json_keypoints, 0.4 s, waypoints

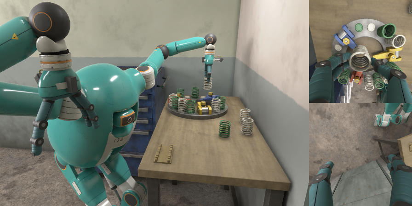R 327 -418 1069, 0 0 -100, 0 100 0, 126, tips 0 -75 146, 12 74 147, -12 74 147. L 300 635 991, -1 1 -100, 39 -92 -2, 41, tips 0 30 145, 12 -29 146, -12 -29 147. Base. Camera 735 -704 1287, -50 81 -31, 85 52 -2
{"right": {"points": [327.7, -418.6, 1189.4, 327.6, -491.2, 1069.1, 327.3, -345.1, 1069.7], "thumb": [0.0, -74.9, 145.6], "index": [11.5, 73.6, 146.7], "middle": [-11.5, 73.6, 146.7]}, "left": {"points": [300.8, 633.7, 1110.6, 311.9, 607.1, 990.1, 287.8, 663.7, 991.1], "thumb": [0.0, 29.5, 145.1], "index": [11.5, -29.0, 146.3], "middle": [-11.5, -29.2, 146.6]}, "base": [0.0, 0.0, 0.000]}

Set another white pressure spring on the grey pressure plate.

{"right": {"points": [327.9, -418.6, 1188.9, 328.0, -491.6, 1068.9, 328.0, -345.5, 1068.9]}, "left": {"points": [300.8, 633.6, 1111.1, 308.6, 614.0, 990.8, 290.7, 656.2, 991.5], "thumb": [0.0, 9.9, 139.1], "index": [11.5, -13.4, 142.3], "middle": [-11.5, -13.2, 142.6]}, "base": [-0.3, 0.0, 0.196]}
